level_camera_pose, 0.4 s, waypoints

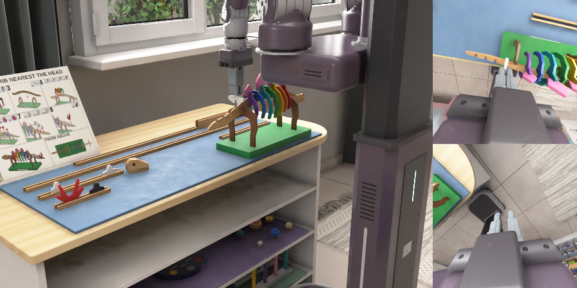R 529 272 1759, 0 100 0, 95 0 31, 16. L 52 340 1530, 0 100 -1, 70 1 72, 5. Base. Camera 1280, -1 31 95, 100 2 0
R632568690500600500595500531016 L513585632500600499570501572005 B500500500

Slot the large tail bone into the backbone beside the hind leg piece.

R632568690500600499595501532016 L514587633501600500570500572000
